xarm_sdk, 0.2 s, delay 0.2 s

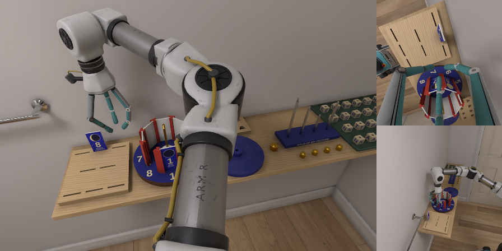R 702 -162 152, 7 -2 -100, 57 -82 5, 32, tips 0 -22 199, 19 11 200, -20 11 200. Base. Camera 101 -262 592, 75 -17 -64, -27 -96 -7
arm.set_servo_cartesian([701.9, -162.5, 152.1, 176.9, -2.6, 35.2])
arm.set_gripper_position(155)
arm.move_thumb(0.0, -22.5, 199.4)
arm.move_index(19.1, 11.0, 199.6)
arm.move_middle(-19.6, 11.2, 199.8)
base.move(0.0, 0.0, 0.0)

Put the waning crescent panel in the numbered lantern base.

arm.set_servo_cartesian([751.3, -82.3, 131.5, 174.3, -0.3, 78.6])
arm.set_gripper_position(156)
arm.move_thumb(0.0, -22.4, 199.4)
arm.move_index(19.2, 11.0, 199.6)
arm.move_middle(-19.7, 11.1, 199.7)
base.move(0.1, -0.1, 0.0)
